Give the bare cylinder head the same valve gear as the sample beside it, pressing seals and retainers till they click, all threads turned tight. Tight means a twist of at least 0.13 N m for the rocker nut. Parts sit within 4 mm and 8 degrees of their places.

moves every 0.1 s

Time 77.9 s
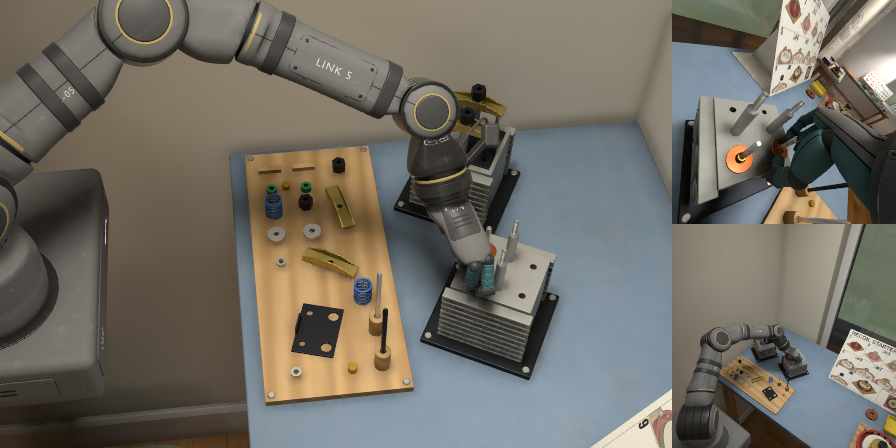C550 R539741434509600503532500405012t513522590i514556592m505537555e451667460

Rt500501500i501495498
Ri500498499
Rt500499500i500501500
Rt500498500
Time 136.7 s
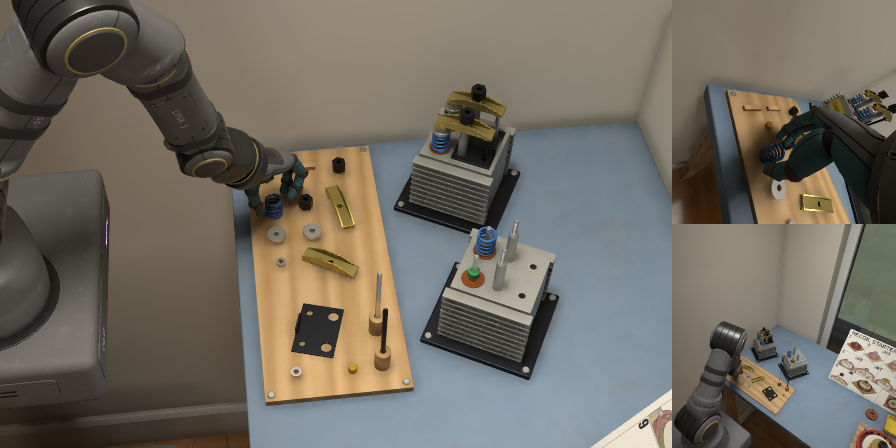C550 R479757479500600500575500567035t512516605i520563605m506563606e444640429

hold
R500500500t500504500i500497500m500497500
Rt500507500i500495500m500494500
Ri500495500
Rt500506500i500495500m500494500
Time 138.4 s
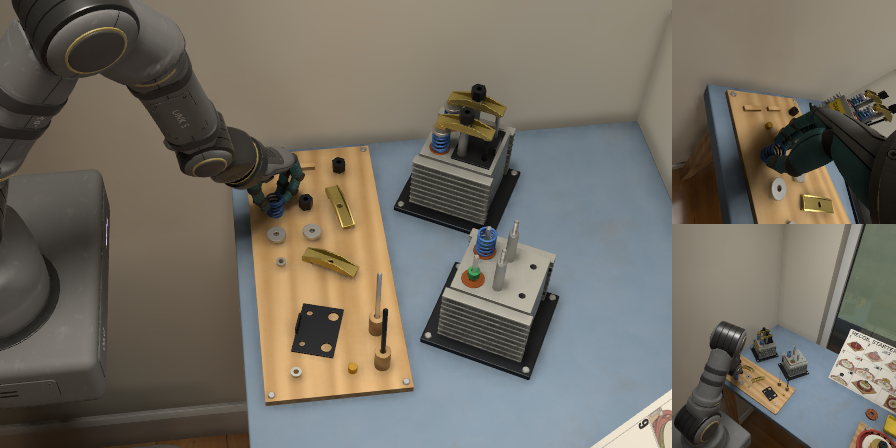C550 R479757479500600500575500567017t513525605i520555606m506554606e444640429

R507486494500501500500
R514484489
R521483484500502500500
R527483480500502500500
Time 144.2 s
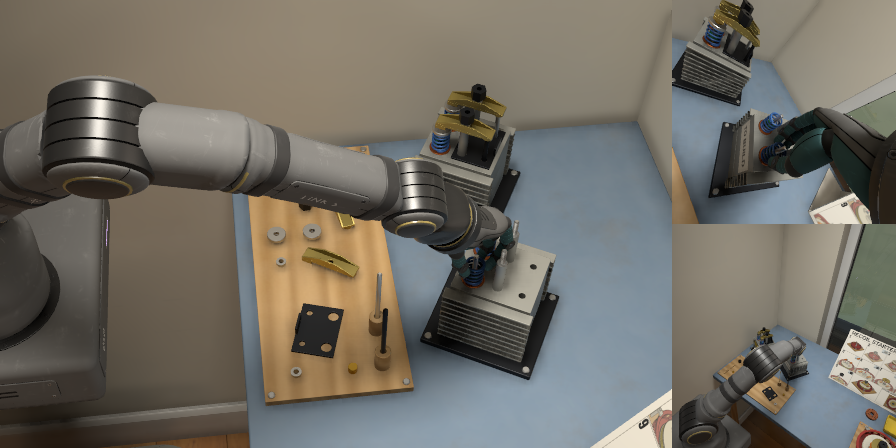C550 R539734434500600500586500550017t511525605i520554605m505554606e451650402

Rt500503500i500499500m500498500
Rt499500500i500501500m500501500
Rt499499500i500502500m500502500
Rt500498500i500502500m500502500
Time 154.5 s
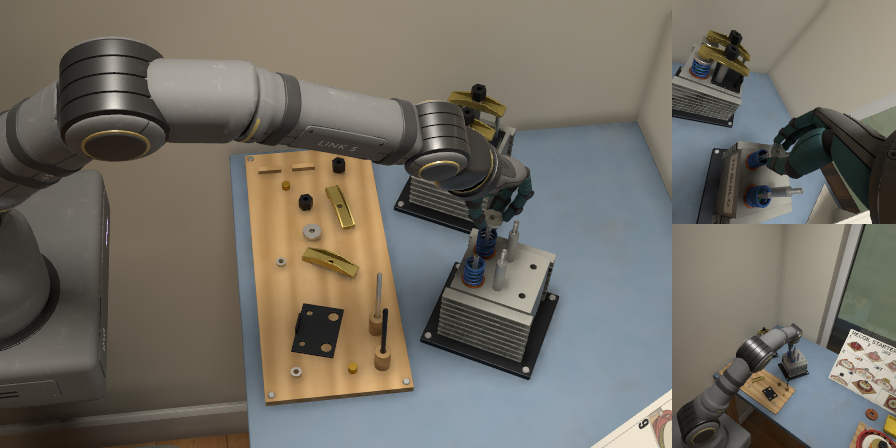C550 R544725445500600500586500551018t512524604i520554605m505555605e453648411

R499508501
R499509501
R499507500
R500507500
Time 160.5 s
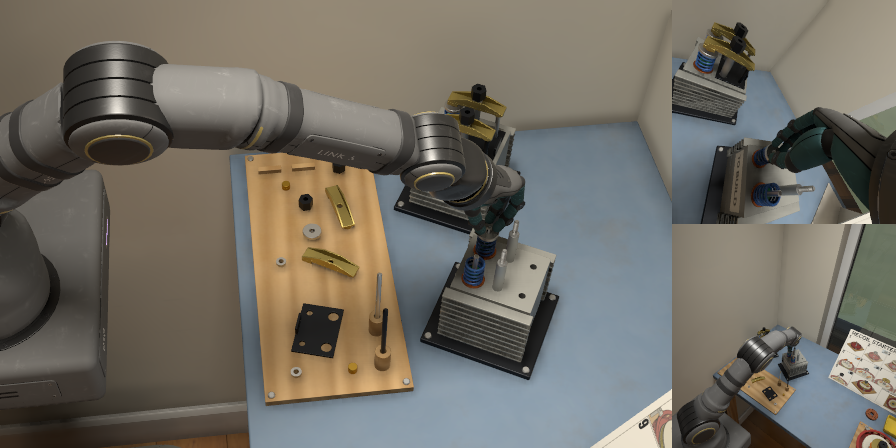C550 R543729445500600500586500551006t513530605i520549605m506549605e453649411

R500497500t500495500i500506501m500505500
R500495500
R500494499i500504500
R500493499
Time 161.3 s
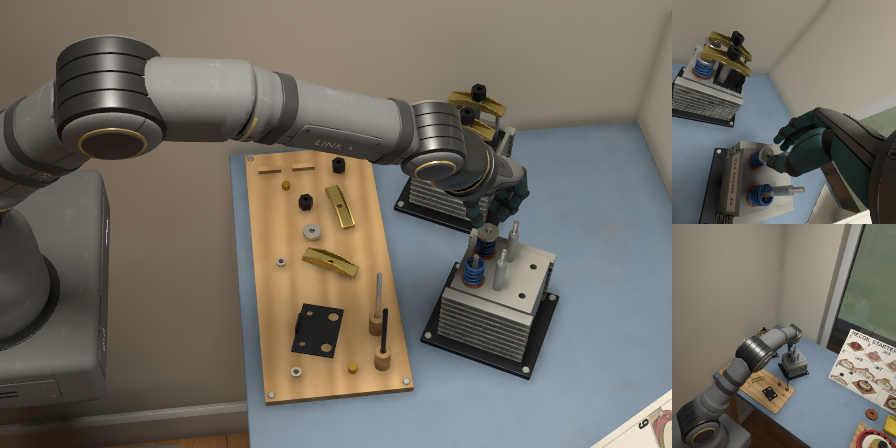C550 R543725445500600500586500551017t513525605i520554605m506554605e452648411

hold
hold
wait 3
R497497501500501500500t500495500i500504500m500505500
R493496503500502500500t500490500i500509500m500510500
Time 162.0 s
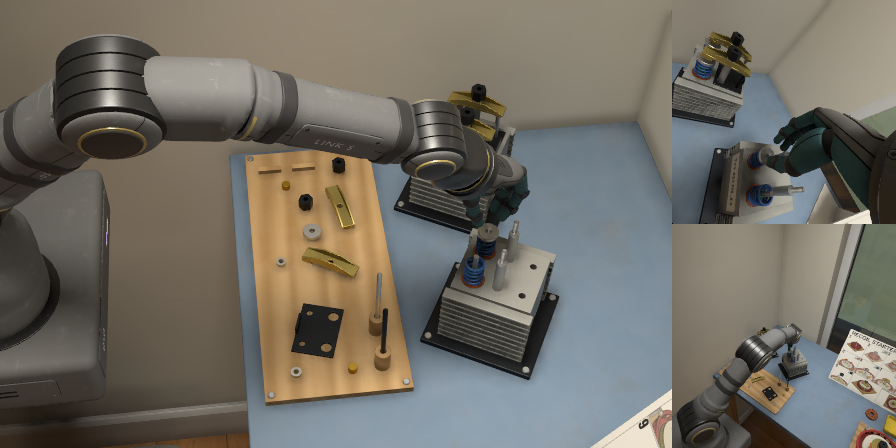C550 R543725445500600500586500551018t513524605i520555605m506555605e452648411

R485500507500504500500
R477509511500506500500
R469516515500509500500
R463521517500510500500
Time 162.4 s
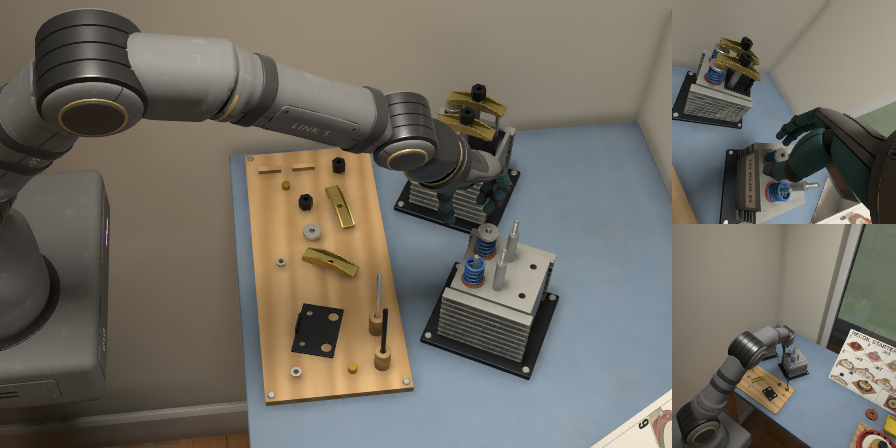C550 R536727449500600500590500544036t513516605i520563605m506564606e448643415

R457525519500512500500
R453528521500513501500
R451528522500513501500
R452528522500513500500
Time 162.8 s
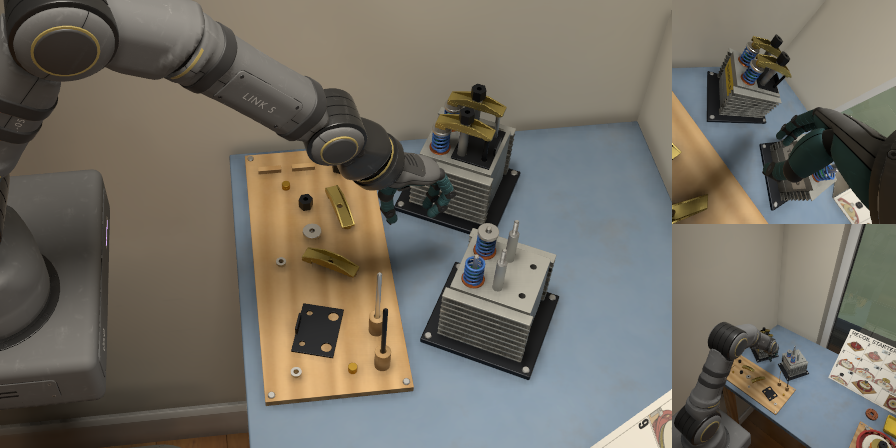C550 R520737456500600501595500530036t513515605i520563605m506564606e440637428

R453527521500513500500
R455526521499513500500
R459523519499512500500
R464521517499510500500
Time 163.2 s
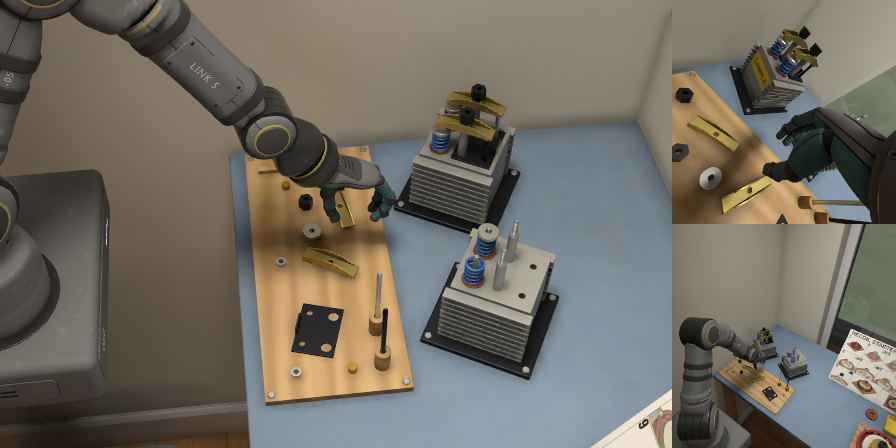C550 R505745463500600501599500516036t513515605i520563605m506564606e431638447

R470518514499508500500
R475515512499507500500
R481511509500505500500
R486508506500504500500
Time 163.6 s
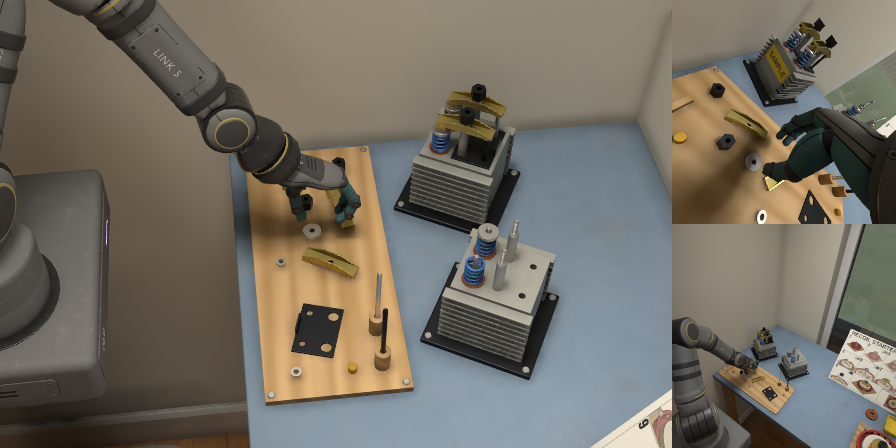C550 R494752469500600500600500505036t513515605i520563605m506564606e422641459

R492505503
hold
hold
hold
hold
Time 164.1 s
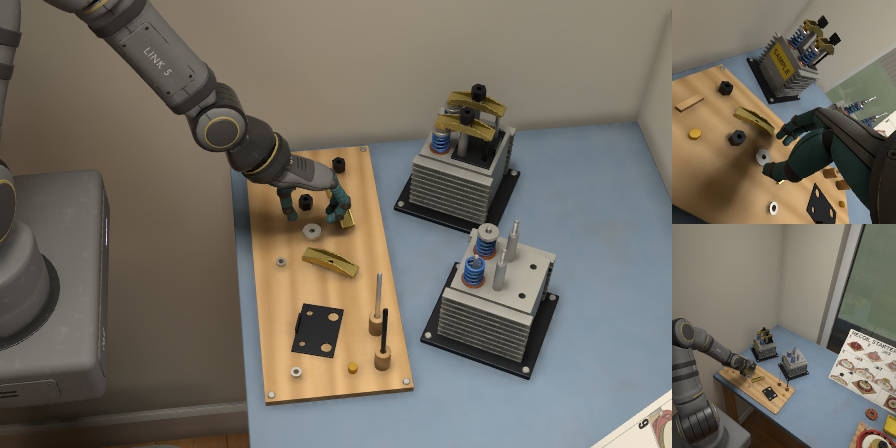C550 R492753470500600500600500503036t513515605i520563605m506564606e420642461

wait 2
R500506500
R499512500
R499517499
R499517499
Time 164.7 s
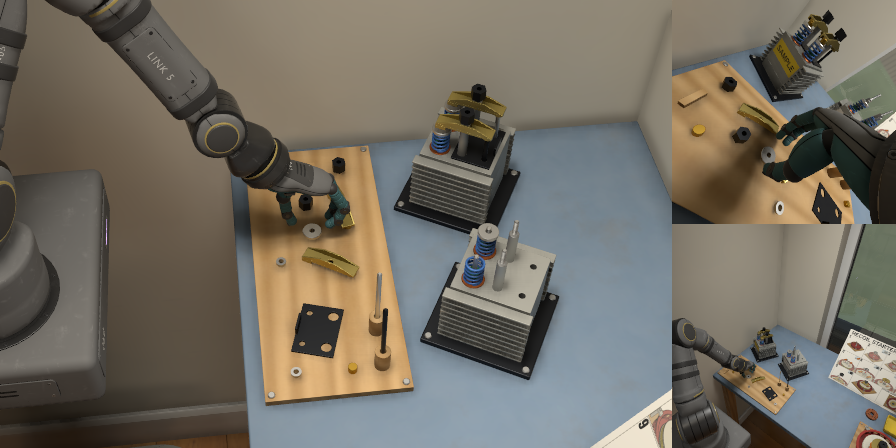C550 R491757470500600500600500503036t513515605i520563605m506564606e422644462

R500515499
R500511499
R500506499
hold
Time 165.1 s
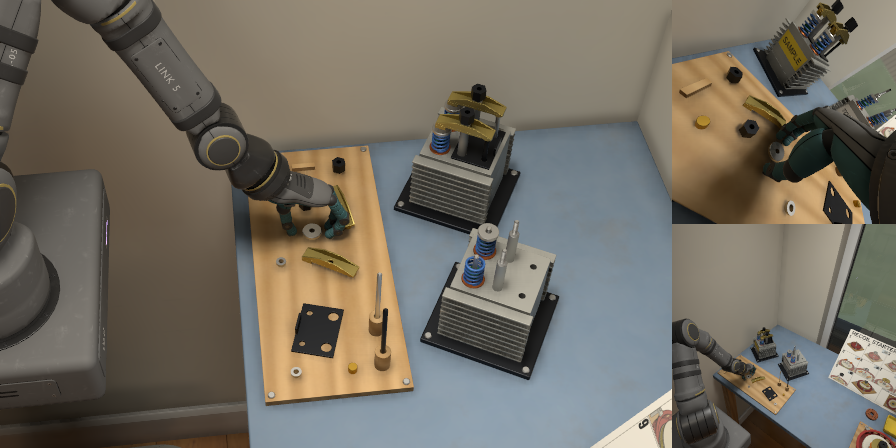C550 R491761470500600500600500503036t513515605i520563605m506564606e425647464

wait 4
R501499499
hold
hold
R501500499t500506500i500495500m500494500
hold
Rt500506500i500495500
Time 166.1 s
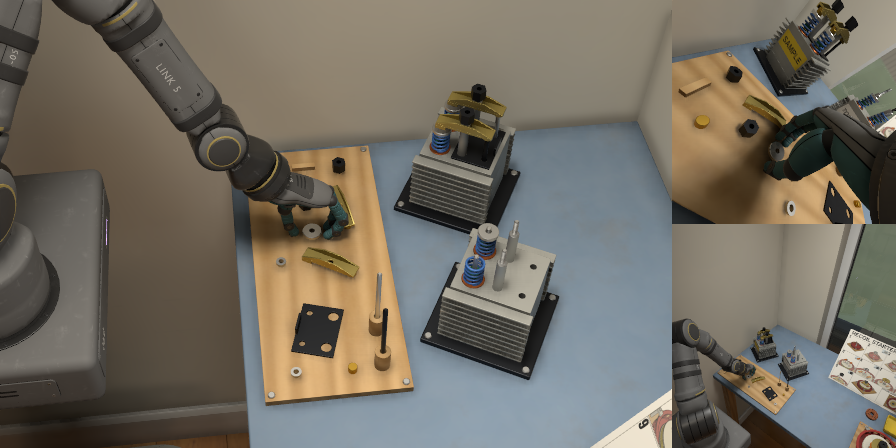C550 R491761470500600500600500503029t513519605i520560605m506560606e425647464

Rt500506500i500495500m500494500
Rt500505500i500495500m500494500
Rt500505500i500495500m500494500
Rt500502499i500499500m500498499
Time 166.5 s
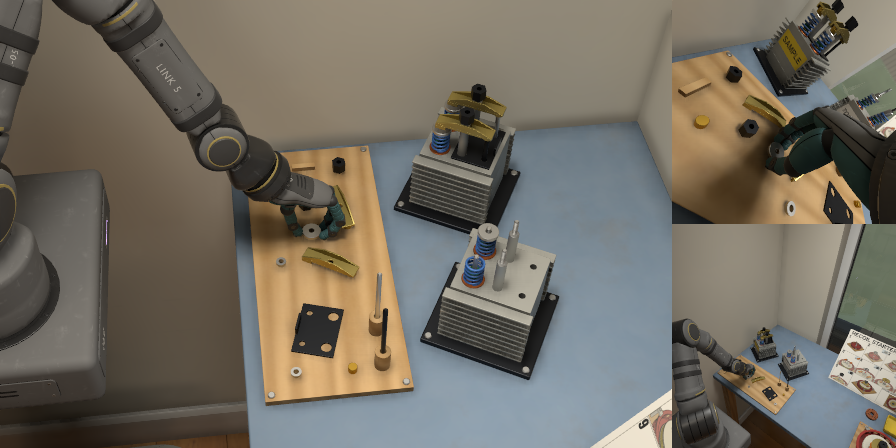C550 R491761470500600500600500503021t513523605i520556605m506556606e425647464

Rt500506498i499499499m500497498
Rt501511497i499497499m499496498
Rt501513497i499495499m499494498
Rt501512497i499495499
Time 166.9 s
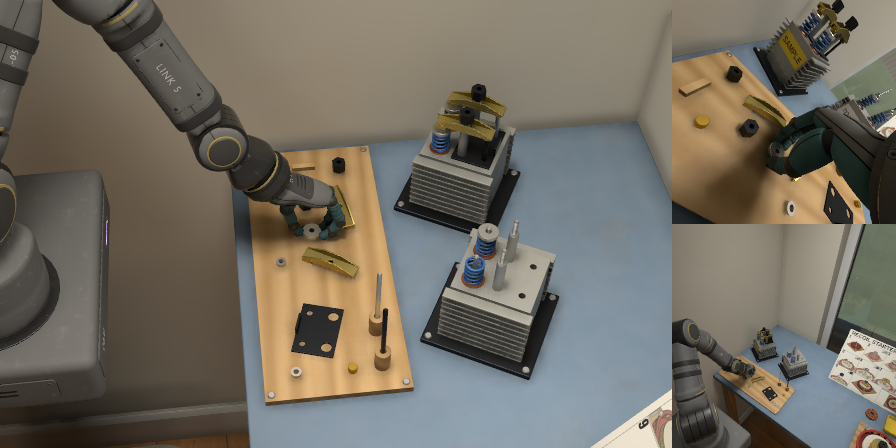C550 R491761470500600500600500503019t513524604i520556605m505555605e426647464

hold
Ri499494498
hold
hold
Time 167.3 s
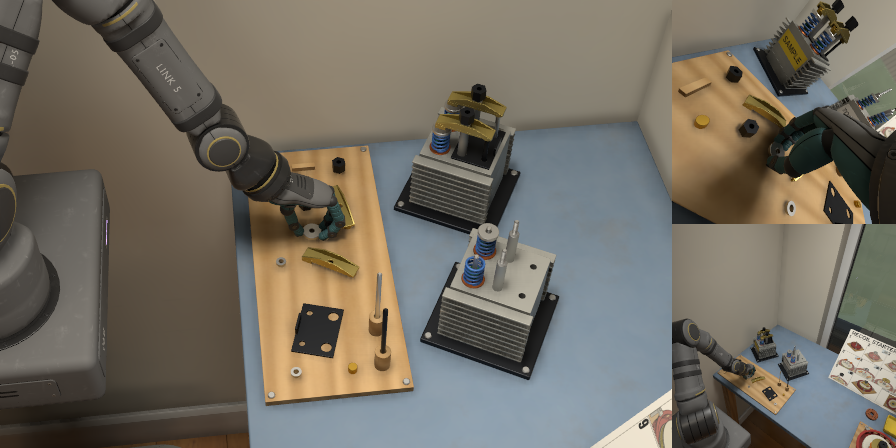C550 R491761470500600500600500503018t513524605i520555605m505555606e426647464

R501495499
R502491498
R507487494
R512485490
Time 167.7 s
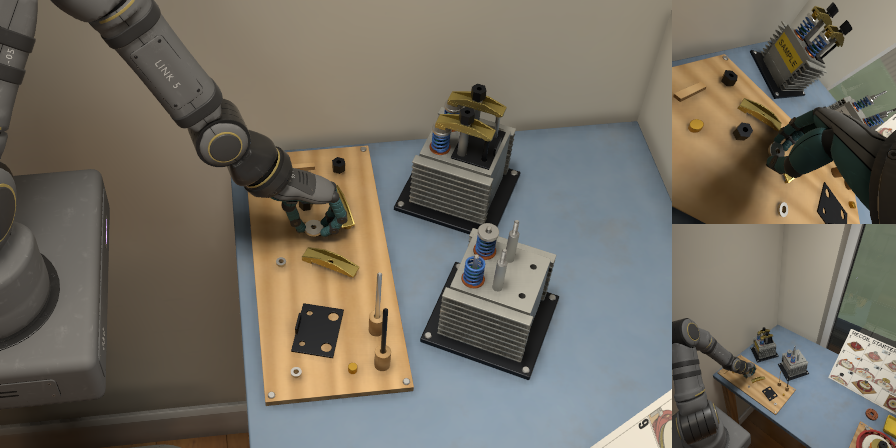C550 R492759469500600500600500503018t513524605i520555605m505555606e425645462

R520485485
R525484482
R530483478
R534481475500499500500
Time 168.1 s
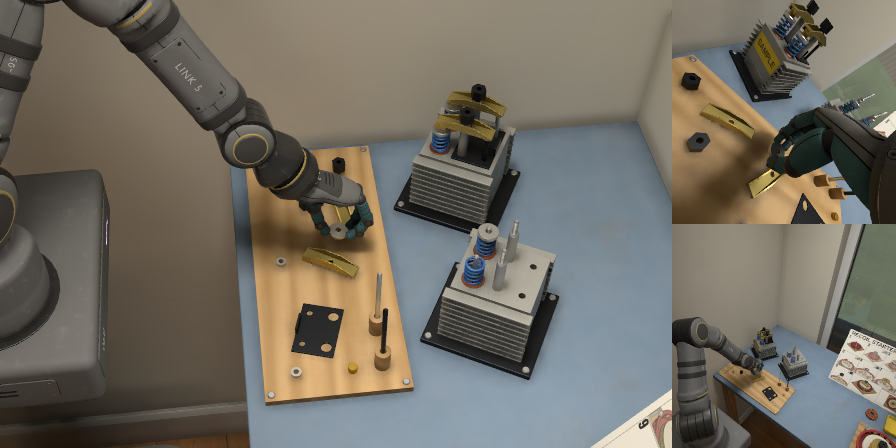C550 R502752462500600500600500503018t513524605i520555605m505555606e429642456

R538479472500498500500t500511497i499495499
R541476470500497500500
R542473469501496500500
R542471469500494500500
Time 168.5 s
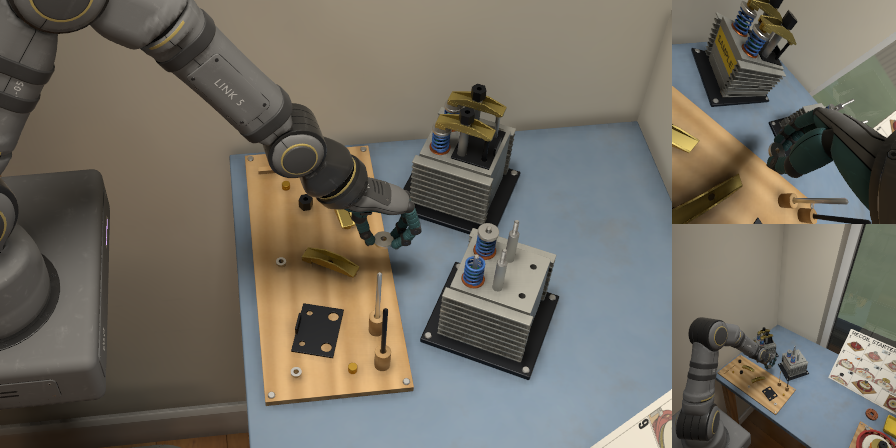C550 R514745453500600500600500507018t512524604i520555605m505555606e437639443

R541468469500493500500
R540466470500491500500
R539464471501489500500
R537463472501487500500
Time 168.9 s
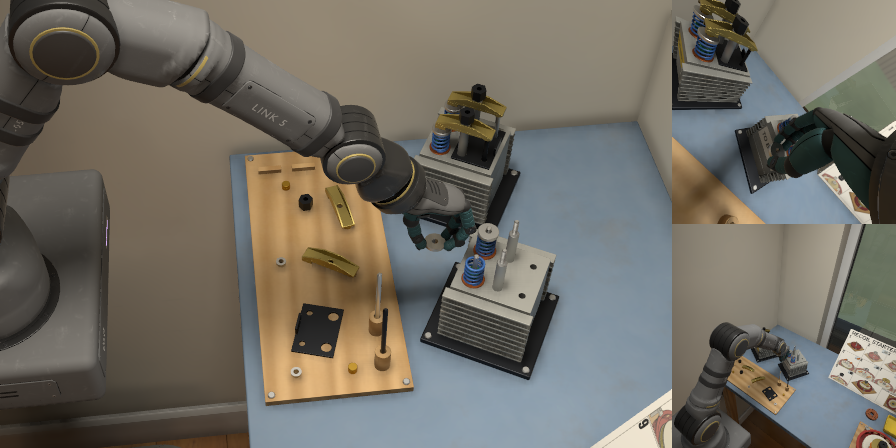C550 R530732442499600500598501519018t512525604i520555605m505555606e442638425

R532468476501484499500
R525475480501483499500
R517484486501483499500
R511489491500485500500
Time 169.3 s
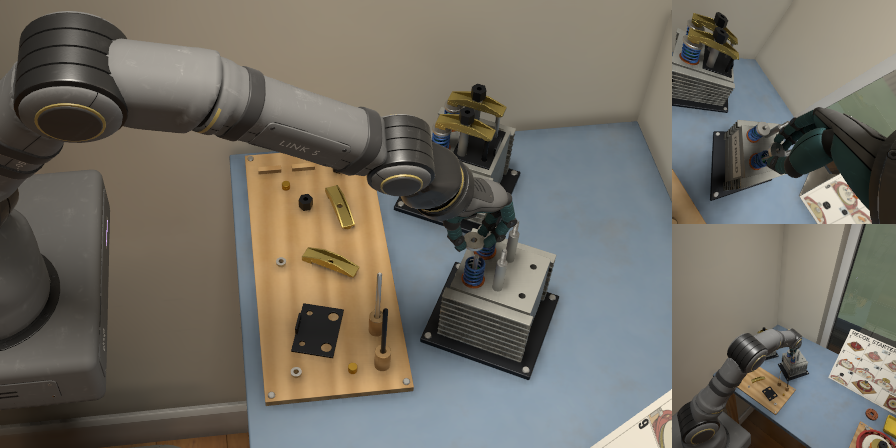C550 R538723435500600500592500539018t512525604i520555605m505555606e446642411

R506495496500487500500
R503499498500489500500
R502504499501493500500
R501507499501496500500
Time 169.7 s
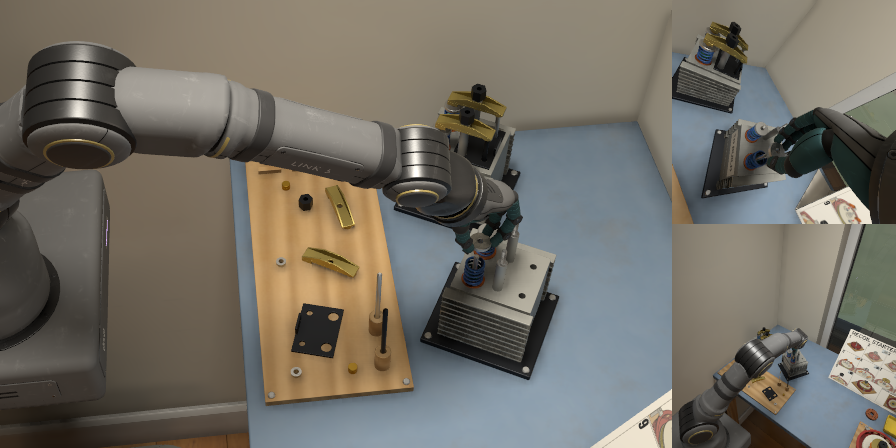C550 R540723434500600500587500550018t512525604i520555605m505555606e448645406

R500507499
hold
R500502500
hold
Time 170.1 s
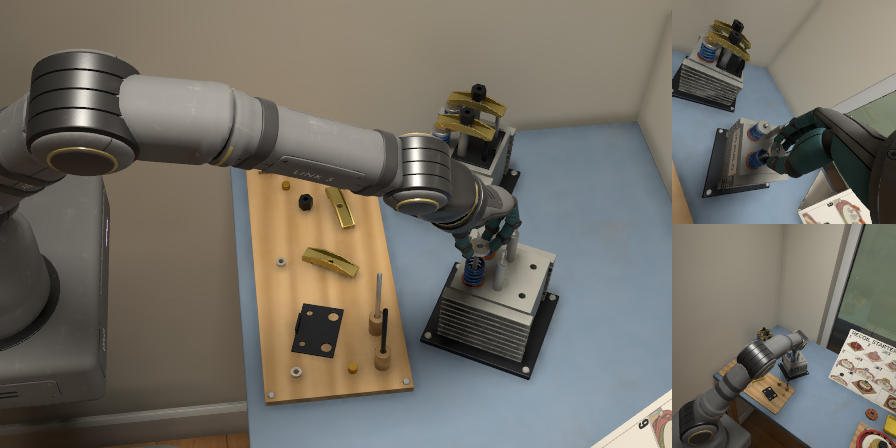C550 R540725434500600501586500551018t512525604i520555605m505555606e448646405

hold
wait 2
R499503500
R499507501
R499509501
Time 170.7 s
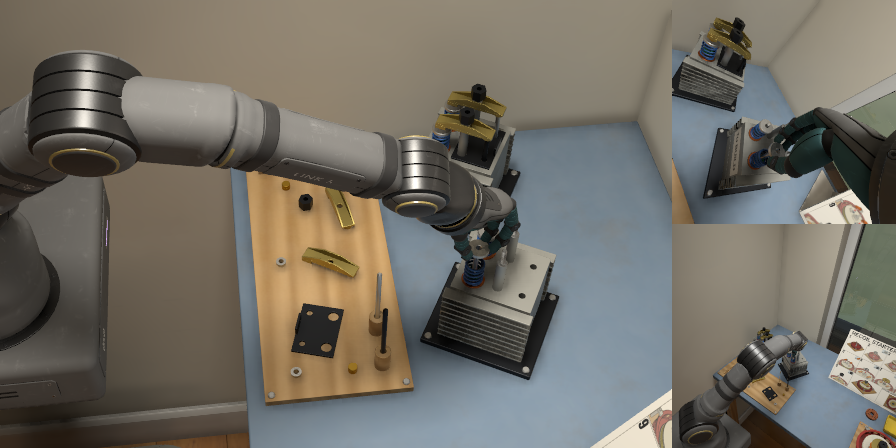C550 R539727434500600501586500551018t512525604i520555605m505555606e449646405

R499508500
R499508499
R500509499
R500509500
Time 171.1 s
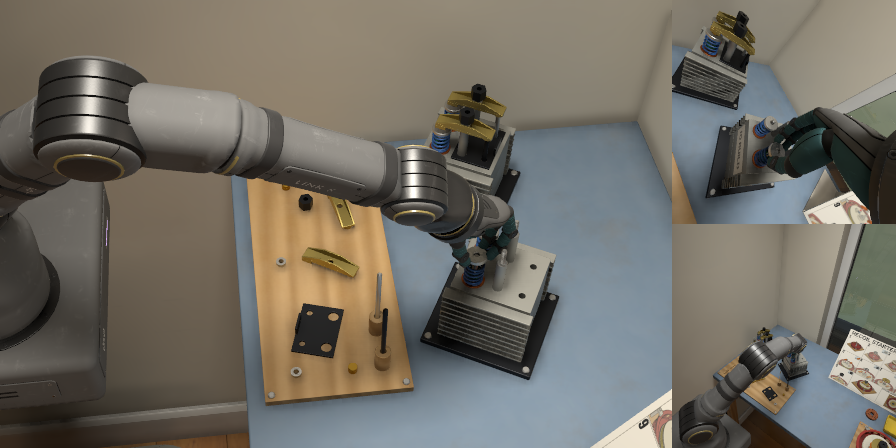C550 R539730434500600501586500551018t512525604i520555605m505555606e450647404

R500507500
R500504499
hold
hold
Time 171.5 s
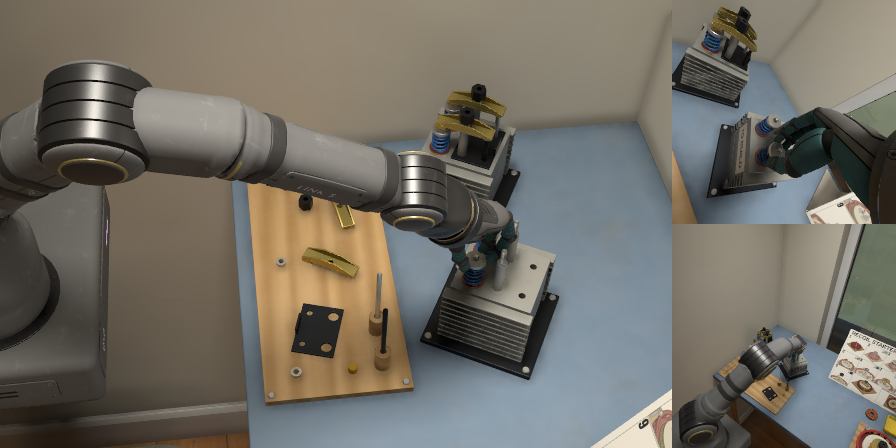C550 R539731434500600501586500551018t512525604i520555605m505555606e450648404

hold
Rt500505499i500497499m500497499
R500500500t500501500i500499500m500499500
Rt500499500i500501500m500501500
Rt500499500i500502500m500502500
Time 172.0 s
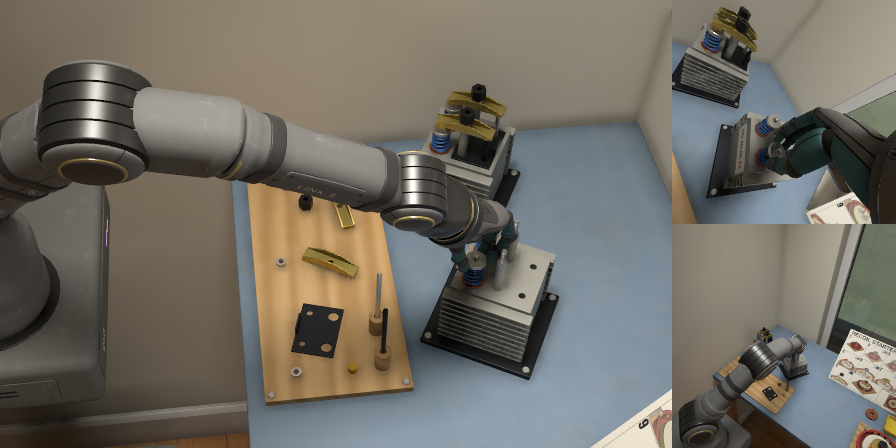C550 R539731434500600501586500551020t512523605i520556605m505556606e450648404

Rt500498500i500503500m500502500
Rm500502500
Ri500501500
hold
R500498500t501499500i500499500
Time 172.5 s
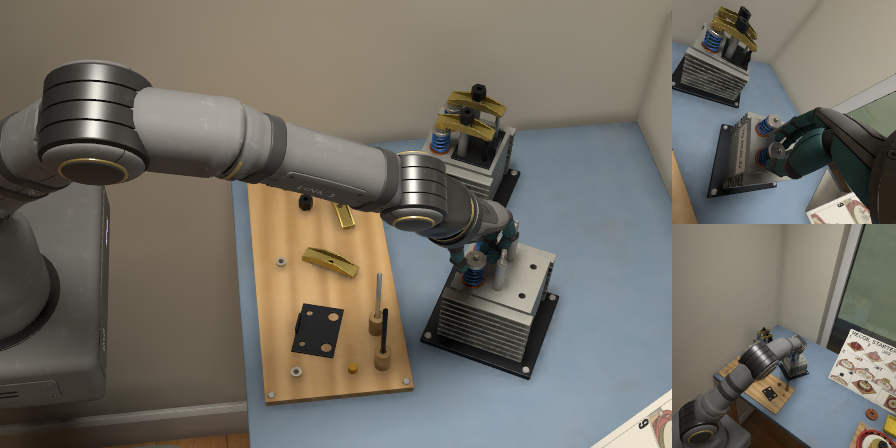C550 R539731434500600501586500551025t512521605i520558605m505558606e450648404

R500496500
R500493500t501500500
R500492500m500499499
R499492499
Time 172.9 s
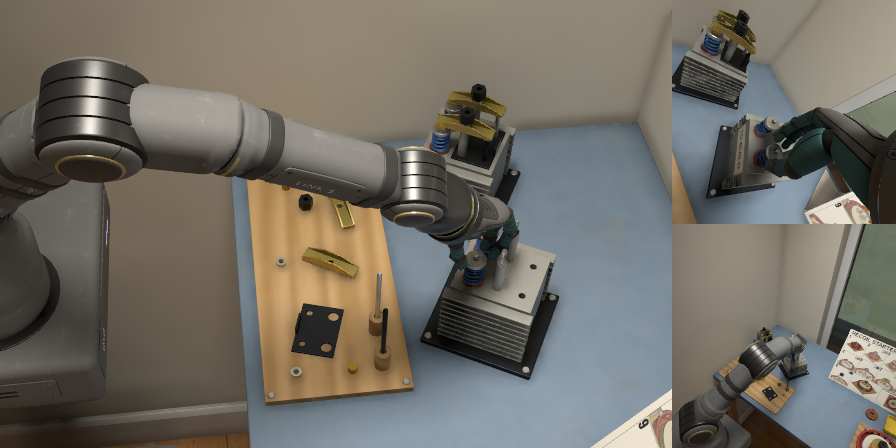C550 R539730435500600501586500551025t513521605i520558605m505558606e450647404

hold
hold
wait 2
Rt500506500i500495500m501496500
hold
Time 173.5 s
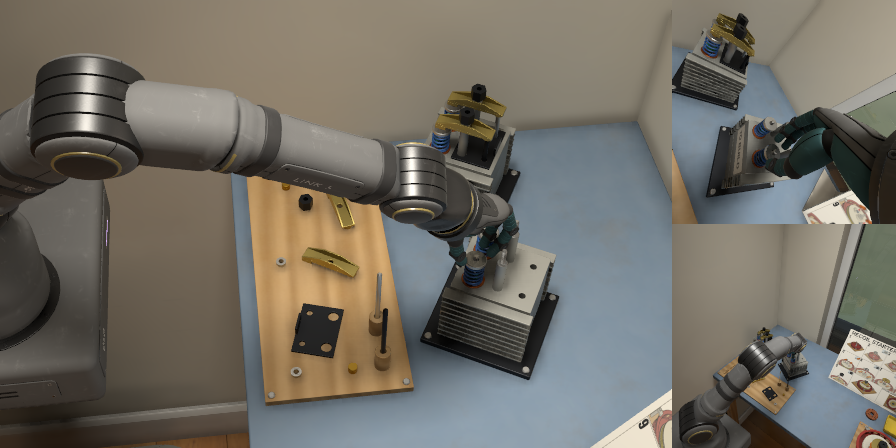C550 R539728434500600501586500551022t513522605i520557605m505557605e449647404

Rt500506500i500495500m500496500
Rt500506500i500494500m500495500
hold
Rt500501499i500498499m500498500
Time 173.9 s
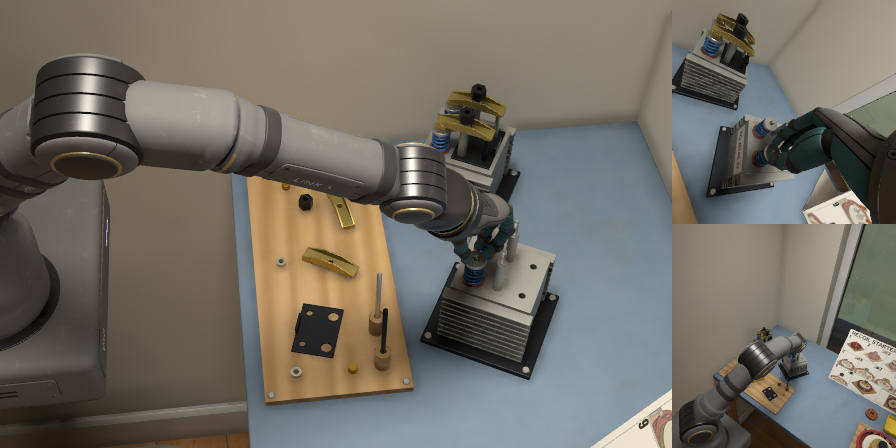C550 R539729434500600501586500551009t513529605i520550606m506551605e449647404

Rt500505498i499497499m500498499
Rt500501500i500499500m500498500
R500501500
R500503500
R500506500t500499500
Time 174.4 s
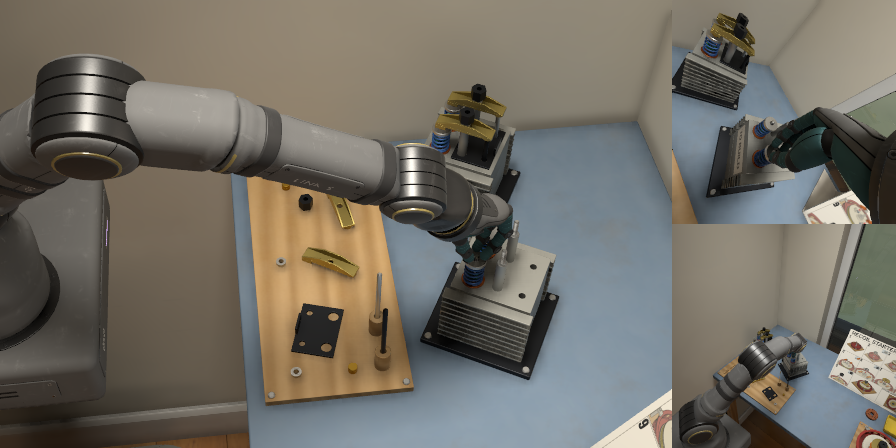C550 R539729434500600501586500551005t513531605i520548605m506549605e449647404

R500508500
R500510500i500501500
R500514499
R500515499m500501501
